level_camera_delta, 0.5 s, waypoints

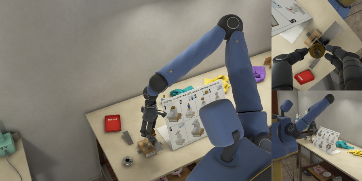R 56 1164 1055, 0 100 -1, -42 -1 -91, 53, tips 0 -39 177, 15 37 178, -15 37 178. Camera 1316, -1 64 77, 100 2 0

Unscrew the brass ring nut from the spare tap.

R501500499501607500501t500501500i500500500m500500500
